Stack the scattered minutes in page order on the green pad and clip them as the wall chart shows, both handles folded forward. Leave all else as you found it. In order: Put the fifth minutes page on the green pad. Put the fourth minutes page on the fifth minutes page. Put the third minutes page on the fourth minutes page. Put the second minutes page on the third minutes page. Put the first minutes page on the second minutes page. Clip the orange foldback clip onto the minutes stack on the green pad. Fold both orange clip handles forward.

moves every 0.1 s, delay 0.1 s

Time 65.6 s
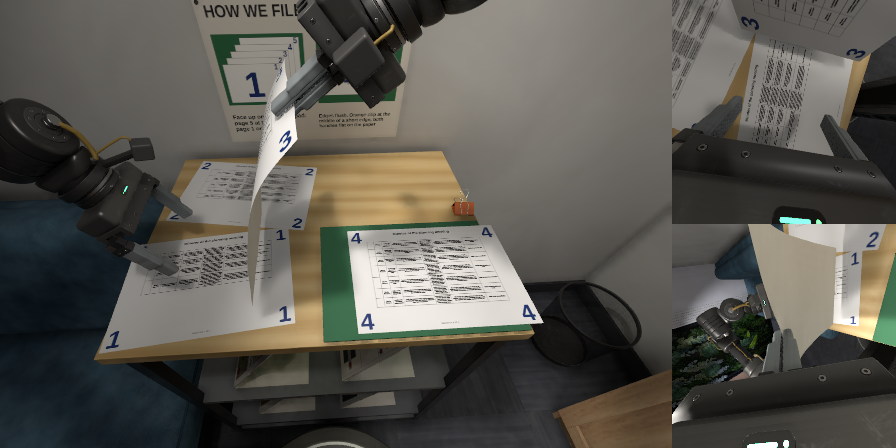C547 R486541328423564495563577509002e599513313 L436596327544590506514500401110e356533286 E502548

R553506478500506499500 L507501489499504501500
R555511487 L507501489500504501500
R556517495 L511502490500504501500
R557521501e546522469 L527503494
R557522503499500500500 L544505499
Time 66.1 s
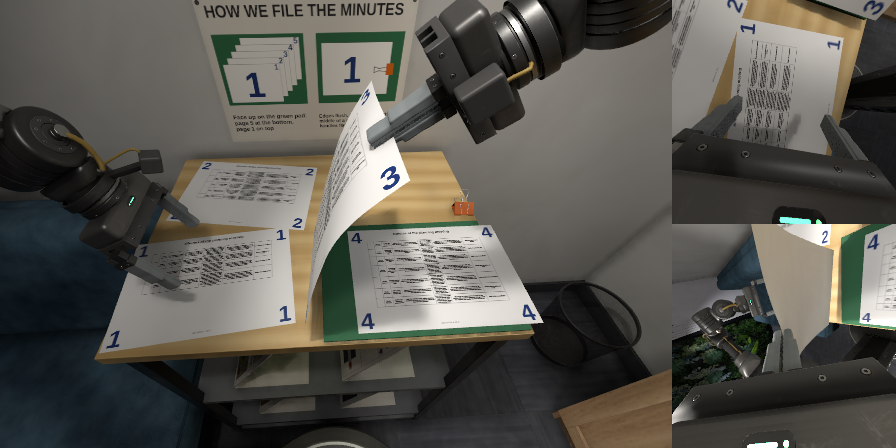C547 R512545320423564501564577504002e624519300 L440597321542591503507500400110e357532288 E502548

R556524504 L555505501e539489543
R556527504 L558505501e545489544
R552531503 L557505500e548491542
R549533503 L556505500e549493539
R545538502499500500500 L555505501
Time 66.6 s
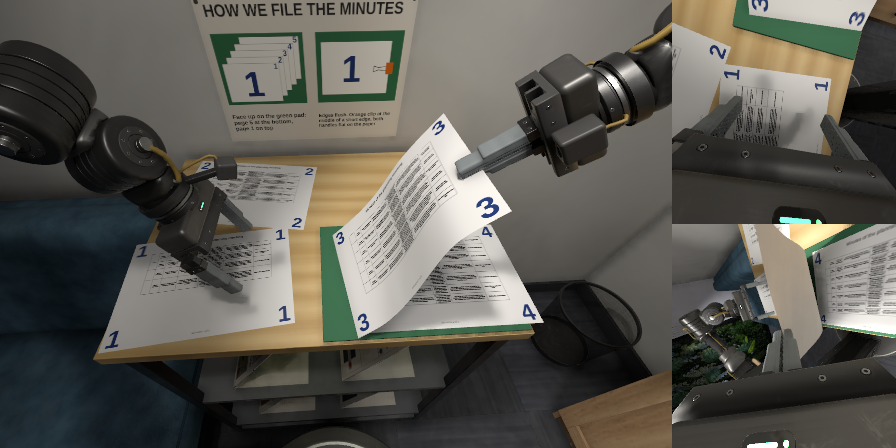C547 R539557321423564501564577504002e643531283 L465599321542591503506500400110e376527307 E502548

R543540503500500502500 L556505502
R541544502500500503500 L557506501
R539545502500500505500 L556506501
R535545502499500507500 L552506501e553501520
R531545502499500510500 L546506501e548502515
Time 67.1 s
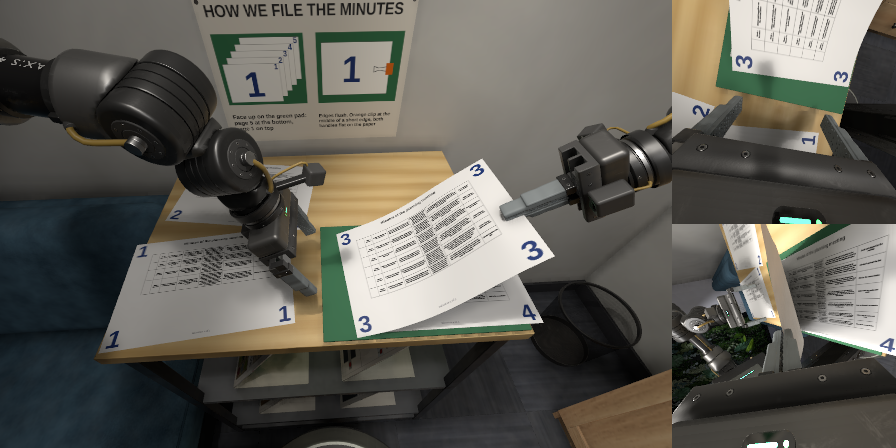C547 R560577322420560500560580504002e653544269 L492602322542591503506500400110e403526323 E502548

R526545501499500513500 L541508502e542503511
R522544501499501515500 L535509501e537505508
R518541501499501517500 L522506501
R513536501499500518500
R508532500499500518500 L500500501
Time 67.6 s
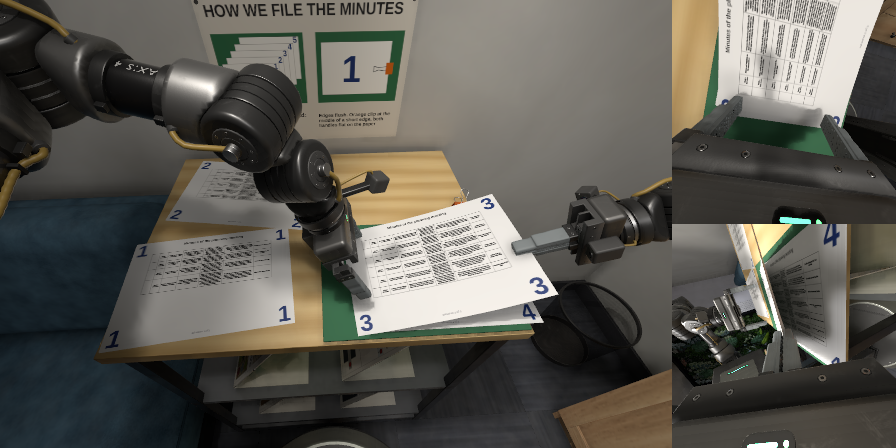C547 R572599323409541499541591502002e656555260 L511606322542591503506500400110e423527329 E502548

R505528500499501517500
R503518500499501512500
hold
hold
hold
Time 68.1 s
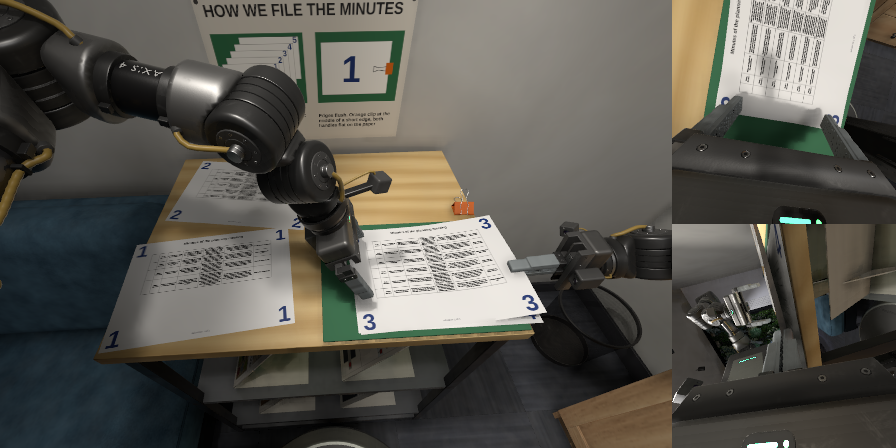C547 R575610323402519499519598501002e655563261 L511606323542591503506500400110e423528329 E502548

hold
R500500500
hold
hold
R500500498 L502505500
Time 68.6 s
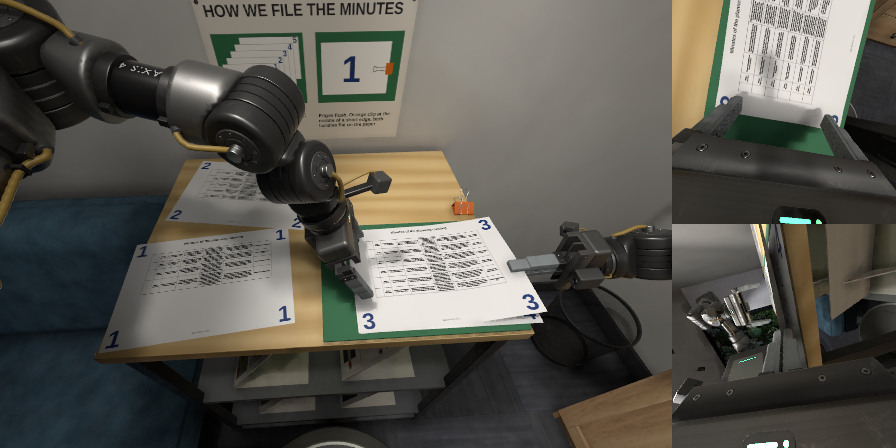C547 R575610323402519499519598501002e655563261 L511606323542591503506500400110e423528329 E502548

R500500496500502500500 L506511500
R500500495 L510516500
R500500495500503500500 L511517500
R500499496 L508514500
R500499498500501500516 L503509500
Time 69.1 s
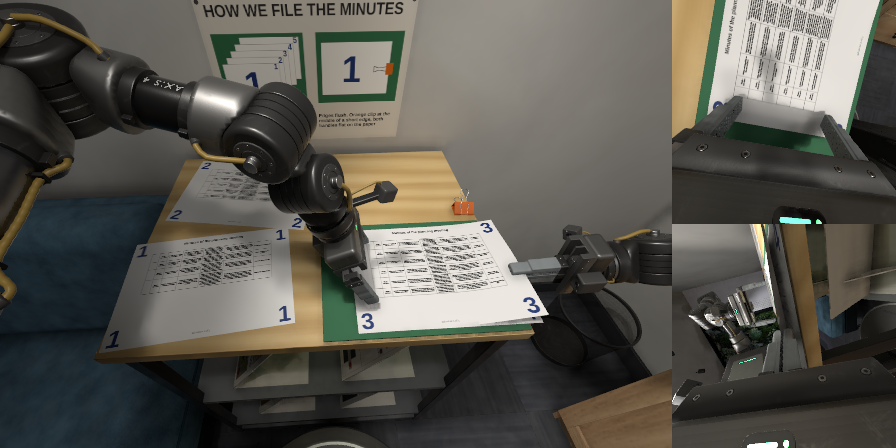C547 R575610322402519502519598500002e656563258 L514611323542591503506500400110e427532330 E502548

L500504500
R500498500 L499502500
R500497500
R500496500
hold
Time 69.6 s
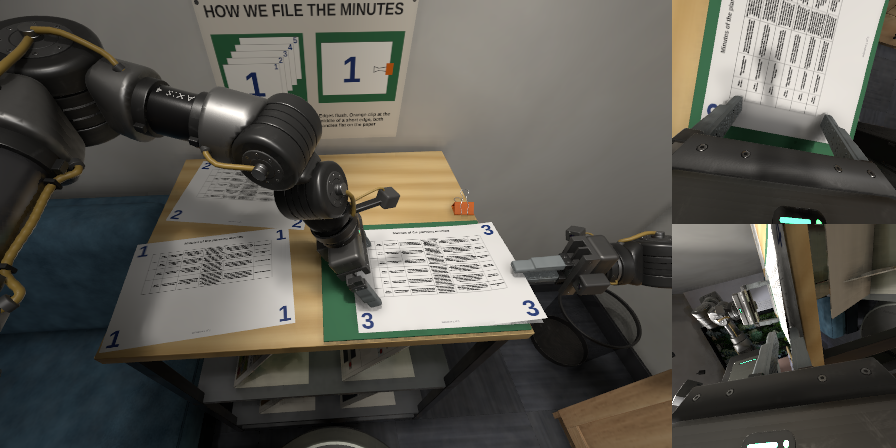C547 R576609321402519503519598500018e656563257 L515613323542591503507500400110e428534331 E502548

R500498500
hold
hold
hold
R517500502
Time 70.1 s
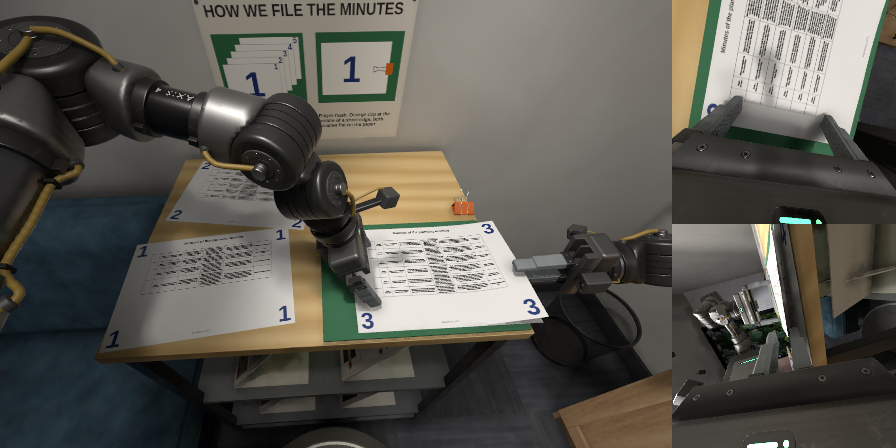C547 R576608321402519503519598500018e656562257 L515613323542591503507500400110e427534331 E502548

R531497503500500500540 L499499500
R523481505500501498540 L498485502
R499466508500501495540 L495470505
R476464512500501494539e500485506 L485470515500501499500
R464474517500501494500e496491518 L474482525500503498500
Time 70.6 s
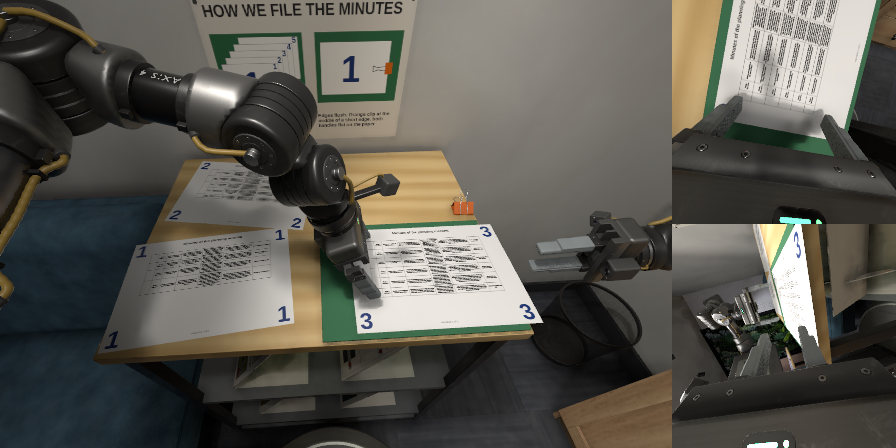C547 R581600324403523504523597500046e657559254 L514606324542591503506500400110e426530330 E502548

R455487523499501496500 L467495534499503498500
R451496527499501497500 L465500538499503498500e463504493
R450500527500501498500 L465501539500503499500e465503492
R450500526500501498500 L465500538501504498500e471504492
R449499526500501498500 L464500537500503498500e473504492
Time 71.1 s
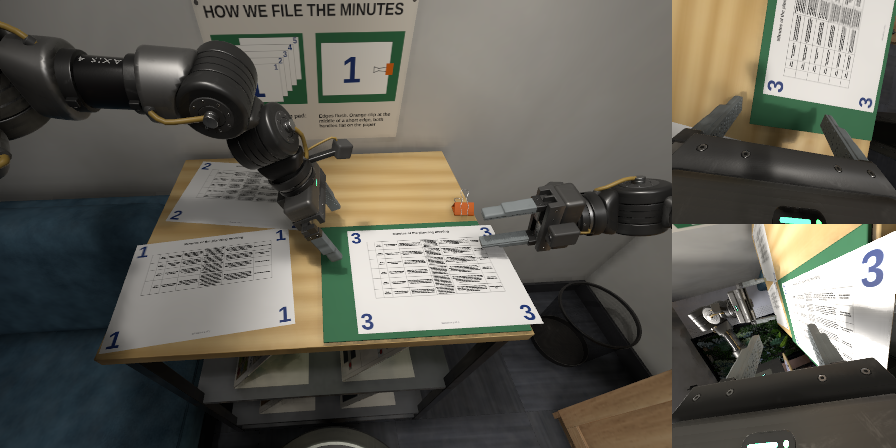C547 R559596335405529505529596499064e653559268 L498604341545589500501500400110e409529326 E502548

R448499527500501497500 L463501537500503498500
R448500527500502497500 L463502538500503498500
R449501526 L465501538500503498500
R450501526500501498500 L465501538500503499500
R449500527500501497500 L465501537500503499500
